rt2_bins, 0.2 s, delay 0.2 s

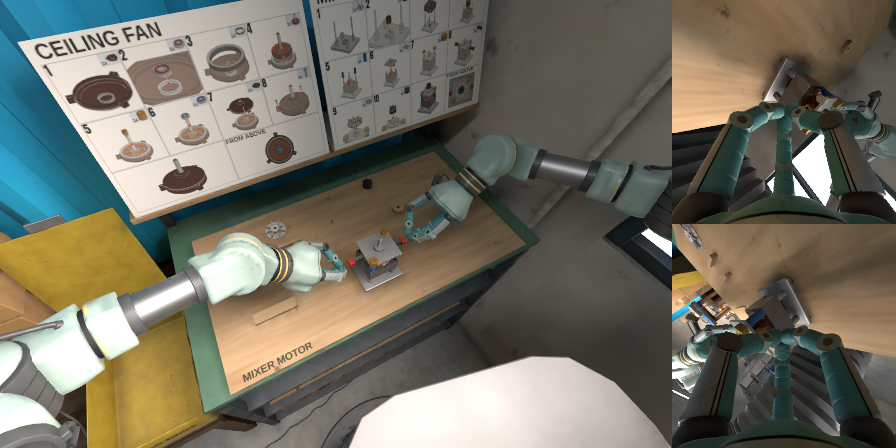R 515 -106 103, -16 69 -70, -77 -54 -35, 0, tips 0 -10 143, 6 0 143, -6 1 143. L 473 77 102, 16 -69 -70, 92 -15 35, 0, tips 0 9 146, 7 -3 147, -6 -3 147. Base. Camera 186 145 683, 56 -13 -82, -24 -97 -1

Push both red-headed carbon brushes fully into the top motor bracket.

0 128 128 128 128 128 128 246 128 144 119 109 118 112 147 117 112 128 128 128 128 128 128 255 128 128 128 128 128 128 128 128 128 128 128 128
